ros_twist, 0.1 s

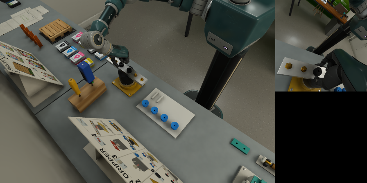R 492 -231 150, 0 2 -100, -99 10 0, 18, tips 15 24 124, 15 70 126, 7 43 72, -10 40 64, -22 39 57. Base. Camera 731 334 765, -28 -50 -82, -83 56 -6

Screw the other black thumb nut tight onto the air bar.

twist: {linear: {x: -0.005, y: 0.006, z: -0.008}, angular: {x: 0.05, y: 0.01, z: 2.02}}
gripper: {position: 0.018}
thumb: {thumb_x: 0.000, thumb_y: 0.000, thumb_z: 0.000}
index: {index_x: 0.000, index_y: 0.000, index_z: 0.000}
middle: {middle_x: -0.010, middle_y: -0.001, middle_z: 0.012}
ring: {ring_x: 0.001, ring_y: -0.001, ring_z: 0.018}
little: {little_x: 0.000, little_y: 0.000, little_z: 0.000}
cmd_vel: {linear: {x: 0.000, y: 0.000}, angular: {z: 0.00}}
